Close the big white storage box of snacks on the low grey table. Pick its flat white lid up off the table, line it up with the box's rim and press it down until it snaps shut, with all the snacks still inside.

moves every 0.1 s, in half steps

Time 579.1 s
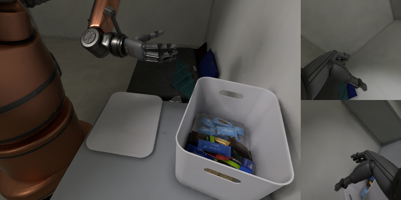C541 R509545362596487525526507404081t513490603i518589604m503590605r489590602e466501430 L372538509599483500499493400081t513510603i518411604m503411605r489410602e296479472

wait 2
Ri501500500r500491501
Rm501500500r500464495
Ri502500500m502500500r502446473
Rr502456456
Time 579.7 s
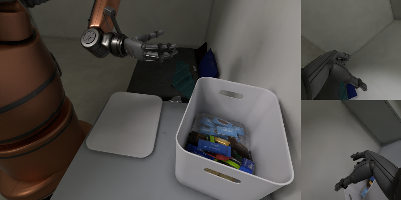C541 R509545362596487525526507404081t513490603i519589604m504590605r489554597e466501430 L372538509599483500499493400081t513510603i518411604m503411605r489410602e296479472

Rr502479460
hold
hold
R498500501t500501500i500499500m500499500r500500497
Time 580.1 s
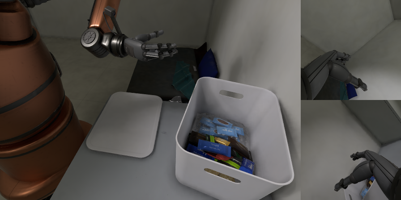C541 R509545362596487525526507404081t513489603i520589604m505590605r491533557e466501430 L372538509599483500499493400081t513510603i518411604m503411605r489410602e296479472

R495510509504504498500t500512501i500485501m500488500
R489522520510508498500t500512501
R481540537519514494500t500514501i500487500m500488500
R473556553527522493500t500512500i500489500m500488500
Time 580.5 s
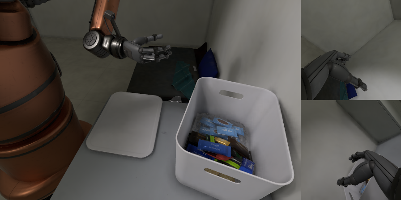C541 R507550366597483518520514403062t513501605i520574605m505578605r491533556e464501433 L372538509599483500499493400081t513510603i518411604m503411605r489410602e296479472

R465572570534528492500t500513500i500488500m500488500
R459582581537530490500t500513500i500488500m500488500
R459584585536530489500t500510500i500495500m500490500
R460582585536532489500t500503500i500496500m500495500
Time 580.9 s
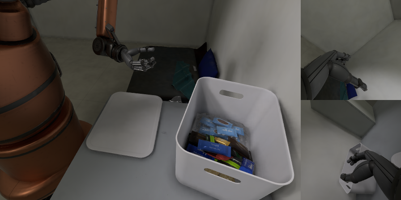C541 R498566382596475491501538408034t513516605i520561605m505564605r491533556e457502440 L372538509599483500499493400081t513510603i518411604m503411605r489410602e296479472

R459582585537532490500t500503500m500496500e487518514
R459580587537530490500t500505499i500495499m500497499r500500499e490526511
R461578587535528491500t500502500i500499500m500499500r500501500e491532510
R462578588535528491500i500501500e491538508 Le503500501
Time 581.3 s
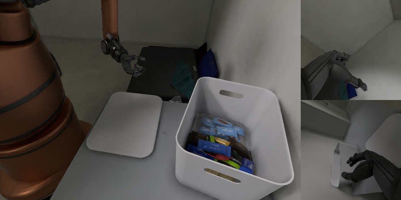C541 R489584400589475461485563424026t513520604i520558605m505560605r491534555e454507443 L372538509599483500499493400081t513510603i518411604m503411605r489410602e296479472

R461580587537530490500r500500501
R462580584537530490500t500499500
R461578582537530490500
R463580581539532490500
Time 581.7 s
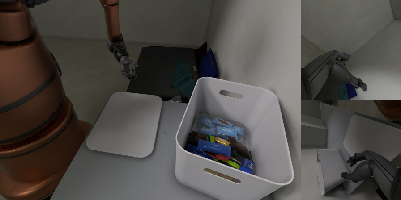C541 R479602419575483436475582449029t513519605i520560605m505560605r491534556e451518445 L372538509599483500499493400081t513510603i518411604m503411605r489410602e296479472

R463582577541532489500
R462584573543534488500
R461584567545536487500
R464582557545536487500
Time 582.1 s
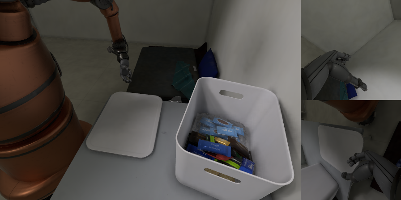C541 R470622434553501415474595485029t513519604i520560605m505560605r491534556e447531445 L372538509599483500499493400081t513510603i518411604m503411605r489410602e296479472

R466582543546536486500
R469578529546536486500
R472566516541532489500
R478552505535528491500e520502485
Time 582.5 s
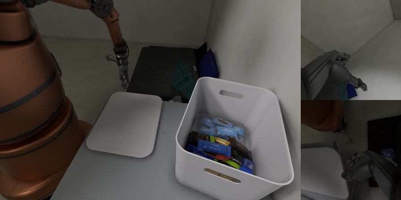C541 R462639441530526408485596523029t513519604i520560605m505560605r491534556e447537443 L372538509599483500499493400081t513510603i518411604m503411605r489410602e296479472

R487536499525520493500
R492520497514512498500
R497508497506504499500
hold
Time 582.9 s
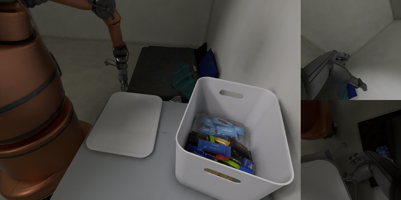C541 R459645441521537410491593536029t513519604i520560605m505560605r491534556e449537441 L372538509599483500499493400081t513510603i518411604m503411605r489410602e296479472

hold
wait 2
R499498498
R499498494
R500498489499500498500
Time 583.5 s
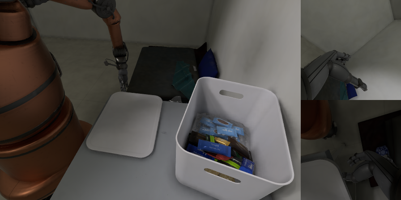C541 R459645440521537410491593536029t513519604i520560605m505560605r491534556e450536441 L372538509599483500499493400081t513510603i518411604m503411605r489410602e296479472

R501498487497500499500
R499498487
R500498489
R500498489497500499500
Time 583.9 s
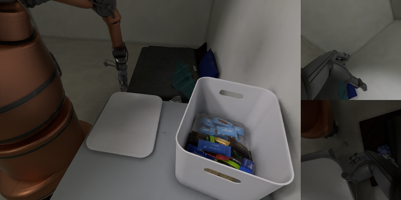C541 R459645438522536409491593535029t513519604i520560605m505560605r491534556e450535441 L372538509599483500499493400081t513510603i518411604m503411605r489410602e296479472

R499498487
R499498487
R500498489
R498500490
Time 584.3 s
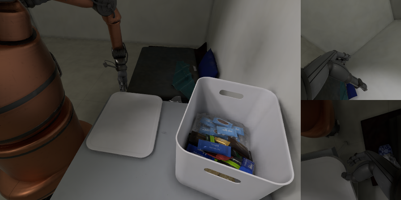C541 R459645435522535409492594534029t513519604i520560605m505560605r491534556e451534441 L372538509599483500499493400081t513510603i518411604m503411605r489410602e296479472

R498500490
R500498489
R499498487
R497500488
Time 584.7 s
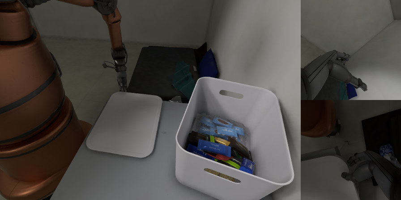C541 R459644433522535409492594534029t513519604i520560605m505560605r491534556e451533440 L372538509599483500499493400081t513510603i518411604m503411605r489410602e296479472

R497500488
R497500488
R498500490
R498500490
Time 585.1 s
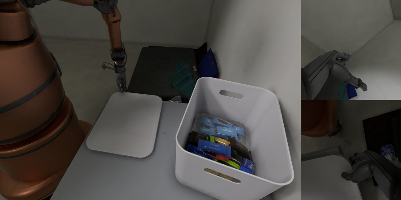C541 R458645431522535409492594534029t513519604i520560605m505560605r491534556e452533440 L372538509599483500499493400081t513510603i518411604m503411605r489410602e296479472

R497498488
R499498492
hold
R500500500i500499500
hold
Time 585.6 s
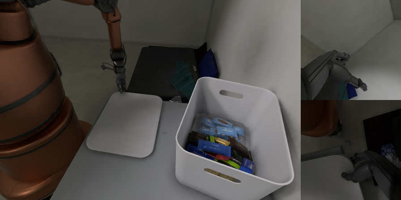C541 R458645429522535409492594534029t513519604i520561605m505560605r491534556e452532440 L372538509599483500499493400081t513510603i518411604m503411605r489410602e296479472

hold
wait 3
Rt500505500i500495500m500495500
hold
Rt500505500i500495500m500495500
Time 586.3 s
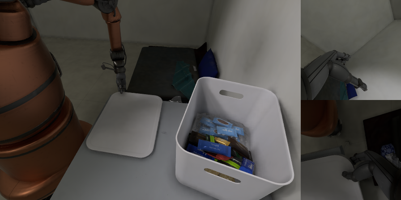C541 R458645429522535409492594534024t513522604i520559606m505557605r491534556e452532440 L372538509599483500499493400081t513510603i518411604m503411605r489410602e296479472

R501498497t500504500i500494500m500495500
Rt500504500i500493500m500495500
R501498497497500499500t500504500i500492499m500495500
Rt500504500i500491499m500494500
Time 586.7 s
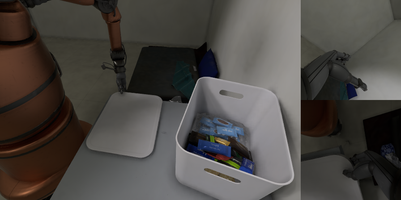C541 R458644430522535409492594534013t513527604i520555606m505551606r491534556e452532441 L372538509599483500499493400081t513510603i518411604m503411605r489410602e296479472

Rt500504500i500490499m500495500
R499500494t500504500m500494500
Rt500504500i500489499m500494500
Ri499488498
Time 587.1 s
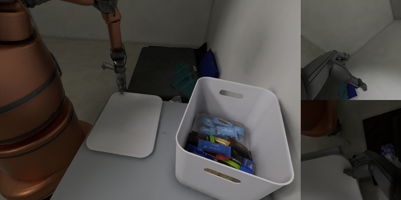C541 R458645430522535409493594534006t513530605i521552608m505544606r491534556e452532441 L372538509599483500499493400081t513510603i518411604m503411605r489410602e296479472

Rt501510496i498489496m500496497r500500499
Rt502523490i496484493m499492494r500500497
Rt504533482i495479490m499487491
Rt504530483m499486491
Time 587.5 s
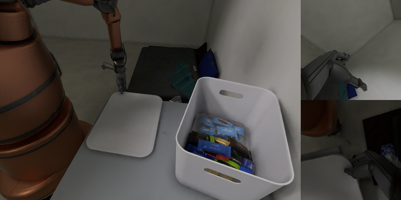C541 R458644430522535409493594534000t513533604i521548606m504543605r491534553e452532441 L372538509599483500499493400081t513510603i518411604m503411605r489410602e296479472

Rr500500498
Ri494483493r500500498
R495498489i494484493r500500498
hold
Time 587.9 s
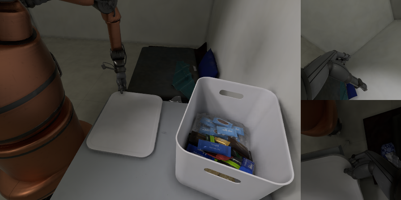C541 R458644430522533408493594533000t513531604i524544604m504542604r491534551e451532441 L372538509599483500499493400081t513510603i518411604m503411605r489410602e296479472

Rt505531483i493488495r500500498
R501498497
R501490497499500503500
R500480500494500501500r500501498
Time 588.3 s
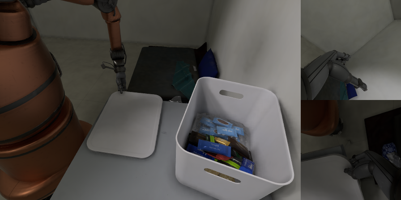C541 R458642429522531408493595531000t513532603i521545605m504542604r491534550e452532441 L372538509599483500499493400081t513510603i518411604m503411605r489410602e296479472

R500466504486500497500
R501454506478500494500
R499448503473500494500t504526487i497491496m500489494r500501499
R498446501471500493500t504525488i497492497r500501499
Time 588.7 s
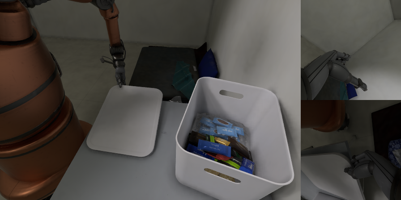C541 R458633430523516404496599516000t513533603i520543604m504543604r491535548e449530444 L372538509599483500499493400081t513510603i518411604m503411605r489410602e296479472

R500446500471502493500t504527486i497491496m500488493
R500448500469502494500t505530483i497489495m500486491r500501499
R500446500468500492500
R498446501468500492500
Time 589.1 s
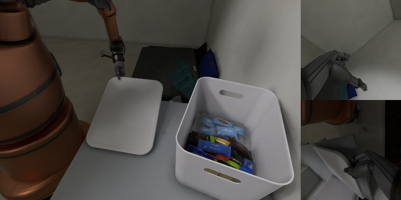C541 R458619430523490403502600490000t514532604i520544604m505543604r491536547e445530447 L372538509599483500499493400081t513510603i518411604m503411605r489410602e296479472

R499444498468500492500t503530483
R499438498471500493500
R499428498475500493500
R499418498481500495500e506450508
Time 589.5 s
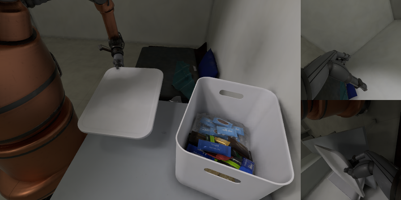C541 R458604430522471407507596472000t514532604i520544605m505544604r491536547e443526449 L372538509599483500499493400081t513510603i518411604m503411605r489410602e296479472

R501406497488500497500e514430507
R499400498490500498500e514416503
R497402497490502498500i497490496
R498414496
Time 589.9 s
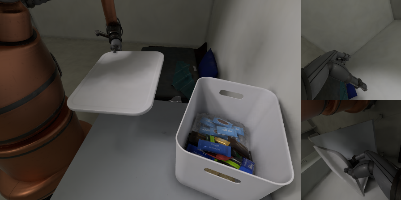C541 R458583429522466408508594467000t513533604i520544605m505544604r491536547e446508450 L372538509599483500499493400081t513510603i518411604m503411605r489410602e296480472

R501436497493500499500
R500462500
R500484500
hold
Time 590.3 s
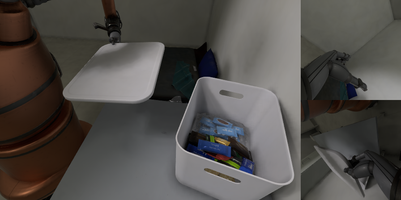C541 R458576429522465409508594466000t513532604i520544605m505544604r491536547e446500449 L372538509599483500499493400081t513510603i518411604m503411605r489410602e296479472

hold
R508498494
R519500489495500498500
R535502480496500500500
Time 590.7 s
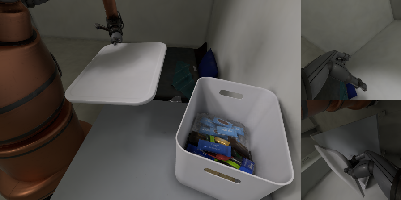C541 R461576428522464409508593465000t513532604i520544605m505544604r491536547e447501449 L372538509599483500499493400081t513510603i518411604m503411605r489410602e296479472

R553504471496500502500
R569504464496500502500
R579506457496500502500t502531483i498491496
R585506455496500502500
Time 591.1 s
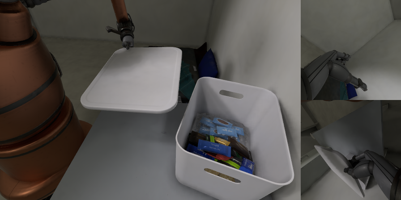C541 R477578419522463410506593464000t513533604i520544605m505544604r491536547e453502444 L372538509599483500499493400081t513510603i518411604m503411605r489410602e296479472

R585506455496500502500
R585506455497498503500
R585506455497498503500
R585506455e534524463
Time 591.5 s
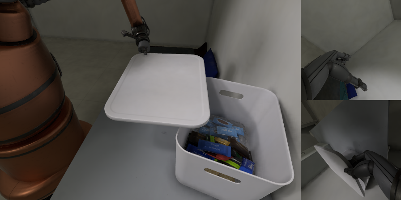C541 R496580410523464410504593463000t513532604i520544605m505544604r491536547e460506437 L372538509599483500499493400081t513510603i518411604m503411605r489410602e296479472

R585504455496500502500
R584506453495500504500
R581506456
R571504463496498502500
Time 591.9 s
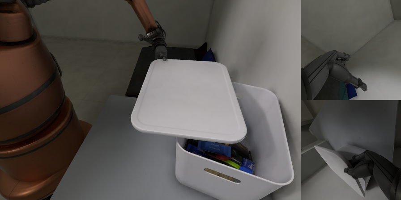C541 R514581400523463410501593463000t513532604i520544605m505544604r491536547e467514429 L372538509599483500499493400081t513510603i518411604m503411605r489410602e296479472

R556502469
R539502479
R525500487
R510498493
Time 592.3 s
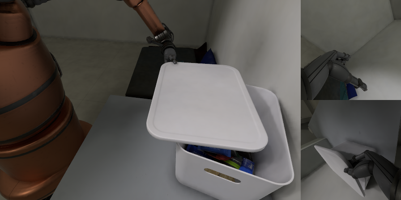C541 R522582396524463410501593462000t513532604i520544605m505544604r491536547e469520425 L372538509599483500499493400081t513510603i518411604m503411605r489410602e296479472

hold
Rt502531482i498492497
hold
R500500500
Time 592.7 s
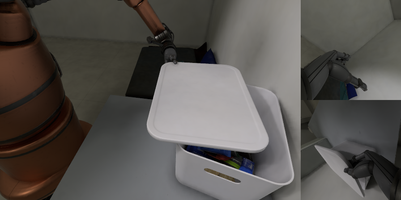C541 R522582396524463410501593462000t513533604i520544605m505544604r491536547e469520425 L372538509599483500499493400081t513510603i518411604m503411605r489410602e296479472

R502502499
R503504497
R506508498
R507514497
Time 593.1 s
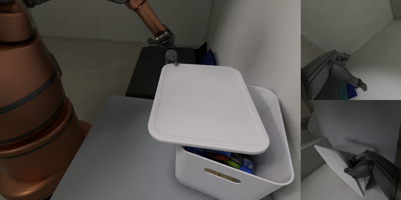C541 R523584395524463410501593462000t513533604i520544605m505544604r491536547e469522424 L372538509599483500499493400081t513510603i518411604m503411605r489410602e296479472

R507516497
R509518496
R509520496497500497500
R507518497
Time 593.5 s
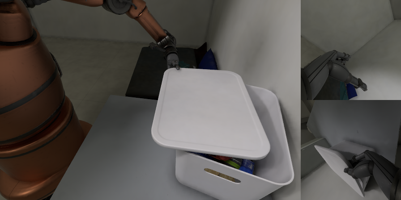C541 R525588395524463410502593462000t513533604i520544605m505544604r491536547e468530422 L372538509599483500499493400081t513510603i518411604m503411605r489410602e296479472

R506516498
R503514497497498499500
R501510497t501531482i498492497
R500506500
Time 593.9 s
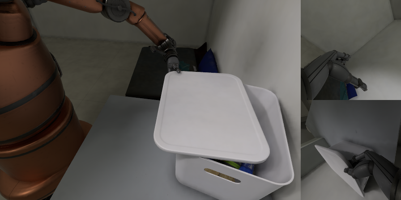C541 R526592394524463410502593462000t513533604i519544605m504544604r491536547e466536421 L372538509599483500499493400081t513510603i518411604m503411605r489410602e296479472

hold
hold
hold
hold
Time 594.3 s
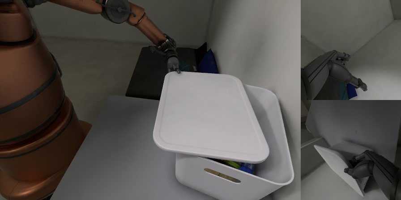C541 R526592394524463410502593462000t513533604i519544605m504544604r491536547e466537420 L372538509599483500499493400081t513510603i518411604m503411605r489410602e296479472

hold
R497496499
hold
hold
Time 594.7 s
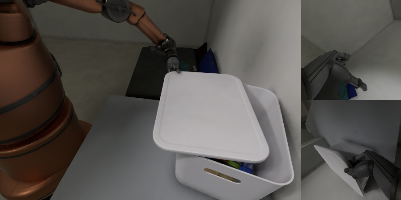C541 R526592394524463410502593462000t513533604i519544605m504544604r491536547e466536421 L372538509599483500499493400081t513510603i518411604m503411605r489410602e296479472

hold
R499502498506500499500t499517493i500496499m500492496
R499504498511500500500t500501500i500499500m500499500
R500504500518500501500t500498500i500502500m500502500
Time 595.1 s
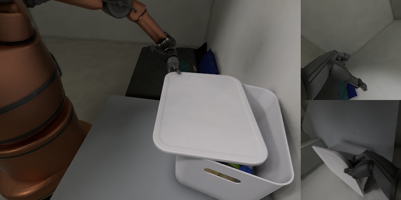C541 R526593394524469408502595468001t512531604i520545606m505544604r491536547e468533421 L372538509599483500499493400081t513510603i518411604m503411605r489410602e296479472

R500504500524500500500t500496500i500504500m500505500
R500502500527500501500t500490500i500512500m500512501r500499502
R500502500528498503500t500486500i500515500m500516501r500499504
R498500501527498501500t500489500i499516498r500499505
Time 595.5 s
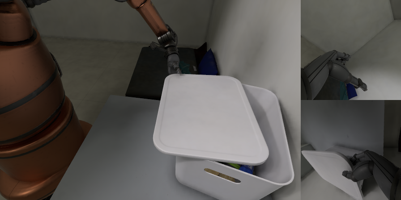C541 R526594394526488404501599488024t512521604i520557605m505557605r491535549e471520421 L372538509599483500499493400081t513510603i518411604m503411605r489410602e296479472

R497500503525500502500t500494500i500508500m500506500r500499505
R491500510518500501500i500502500r500499504
R485500520i501498501m501500500r500499504
R477500532503500501500
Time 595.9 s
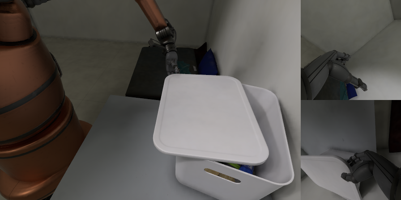C541 R523594398526499403500600499032t512517604i520562605m505561605r491534555e472511420 L372538509599483500499493400081t513510603i518411604m503411605r489410602e296479472

R467500534503498501500e494482511
R451498513504494500500e495456509 Le500500500
R439498485505488502500
R436494469505482502500
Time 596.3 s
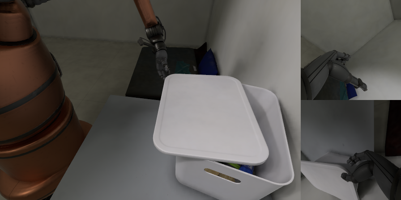C541 R512594399533502406499600502031t512517604i520561606m506561605r491534556e471503423 L372538509599483500499493400081t513510603i518411604m503411605r489410602e296479472

R439492459506476504500
R455486461509472505500
R469480463509470505500
R480478463507470506500
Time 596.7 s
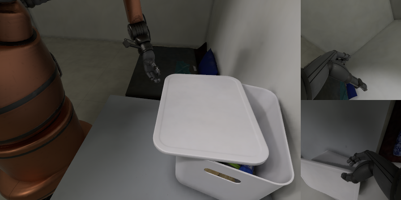C541 R504591391553509415495600508031t512517604i520561606m506561605r491534556e468489424 L372538509599483500499493400081t513510603i518411604m503411605r489410602e296479472

R485480461506474504500
R494488455503484503500
R505496450501492502500
R516498462
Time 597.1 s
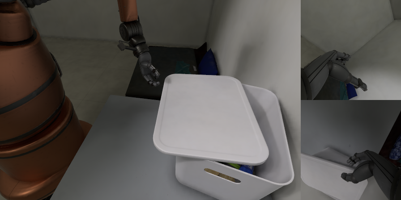C541 R504589381561512422492599509031t512517604i520561606m506561605r491534556e467483421 L372538509599483500499493400081t513510603i518411604m503411605r489410602e296479472

R525498483
R530498494
R532498497
R532498499
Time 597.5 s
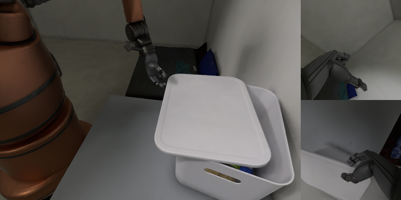C541 R511589380561512422492599509031t512517604i520561606m506561605r491534556e469484419 L372538509599483500499493400081t513510603i518411604m503411605r489410602e296479472

R532498499
R530498498
R530498500m499501500
R532498499
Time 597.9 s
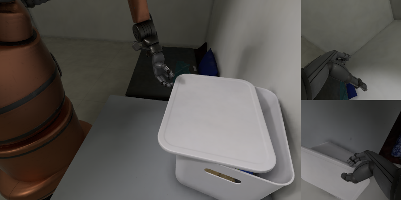C541 R517588380561512422492599509031t512517604i520561606m505561605r491534556e470485417 L372538509599483500499493400081t513510603i518411604m503411605r489410602e296479472

R532498499
R530498500m500501500
R530498500
R530498498
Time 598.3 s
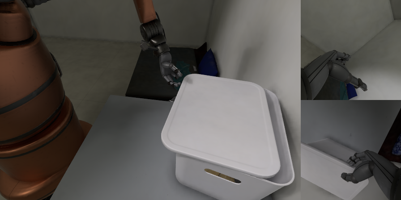C541 R524588380561512422492599509032t512517604i520561606m505562605r491534556e471487416 L372538509599483500499493400081t513510603i518411604m503411605r489410602e296479472

R530498498
R523498499
R517498499
hold
